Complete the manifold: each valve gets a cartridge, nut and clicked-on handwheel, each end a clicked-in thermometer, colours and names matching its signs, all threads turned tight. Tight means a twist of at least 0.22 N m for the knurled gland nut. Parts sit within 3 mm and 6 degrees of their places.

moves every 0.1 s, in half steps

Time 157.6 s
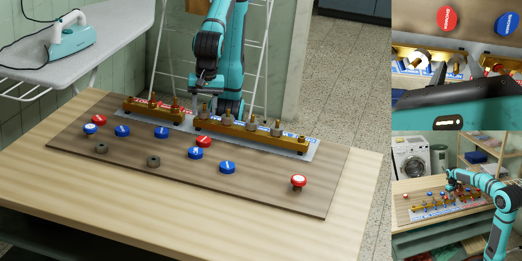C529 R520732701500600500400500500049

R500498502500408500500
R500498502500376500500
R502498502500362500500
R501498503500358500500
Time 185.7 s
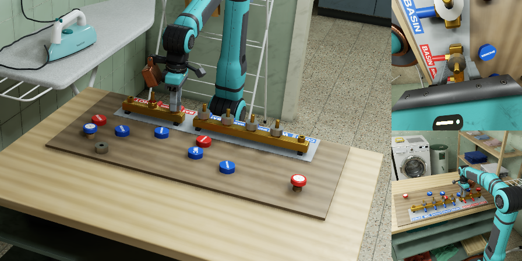C529 R497732710500600500465500406039

R499498502500636500500
R498498501500636500500
R498498501500636500500
R499498502500638500500
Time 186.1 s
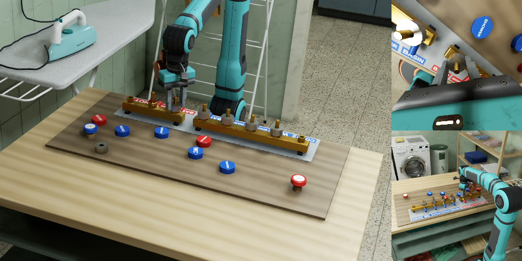C529 R497732710500600500408500460039

R499498502500638500500
R499498502500612500500
R498498502500570500500
hold
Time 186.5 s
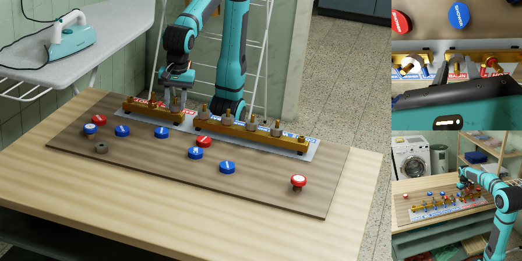C529 R497732710500600500401500516039

R498498502
hold
hold
R498498502500498500510
hold
